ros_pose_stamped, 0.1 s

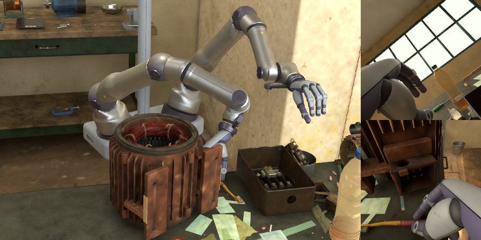R 621 -114 13, 61 -14 -78, -44 -88 -19, 0, tips 17 40 137, 23 59 138, 5 34 89, -11 28 71. L 714 168 203, 72 -26 -64, -60 23 -76, 34, tips 17 -27 137, 25 -77 138, 5 -77 137, -14 -78 134. Camera 1674 -1021 885, -73 52 -44, 56 83 4
right_pose: {position: {x: 0.6211, y: -0.1142, z: 0.0130}, orientation: {x: -0.911, y: 0.249, z: -0.330, w: 0.014}}
right_gripper: {position: 0.0000}
right_thumb: {thumb_x: 0.0173, thumb_y: 0.0404, thumb_z: 0.1372}
right_index: {index_x: 0.0231, index_y: 0.0593, index_z: 0.1380}
right_middle: {middle_x: 0.0055, middle_y: 0.0341, middle_z: 0.0894}
right_ring: {ring_x: -0.0110, ring_y: 0.0278, ring_z: 0.0709}
left_pose: {position: {x: 0.7137, y: 0.1682, z: 0.2033}, orientation: {x: -0.517, y: 0.745, z: -0.343, w: 0.244}}
left_gripper: {position: 0.0336}
left_thumb: {thumb_x: 0.0167, thumb_y: -0.0267, thumb_z: 0.1369}
left_index: {index_x: 0.0248, index_y: -0.0766, index_z: 0.1376}
left_middle: {middle_x: 0.0055, middle_y: -0.0770, middle_z: 0.1375}
left_ring: {ring_x: -0.0142, ring_y: -0.0777, ring_z: 0.1341}

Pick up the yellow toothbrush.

right_pose: {position: {x: 0.6212, y: -0.1134, z: 0.0103}, orientation: {x: -0.912, y: 0.248, z: -0.327, w: 0.015}}
right_gripper: {position: 0.0002}
right_thumb: {thumb_x: 0.0183, thumb_y: 0.0587, thumb_z: 0.1308}
right_index: {index_x: 0.0222, index_y: 0.0436, index_z: 0.1312}
right_middle: {middle_x: 0.0055, middle_y: 0.0331, middle_z: 0.0838}
right_ring: {ring_x: -0.0109, ring_y: 0.0278, ring_z: 0.0706}
left_pose: {position: {x: 0.7138, y: 0.1683, z: 0.2032}, orientation: {x: -0.517, y: 0.745, z: -0.343, w: 0.244}}
left_gripper: {position: 0.0339}
left_thumb: {thumb_x: 0.0168, thumb_y: -0.0264, thumb_z: 0.1369}
left_index: {index_x: 0.0247, index_y: -0.0767, index_z: 0.1376}
left_middle: {middle_x: 0.0055, middle_y: -0.0763, middle_z: 0.1379}
left_ring: {ring_x: -0.0146, ring_y: -0.0776, ring_z: 0.1341}
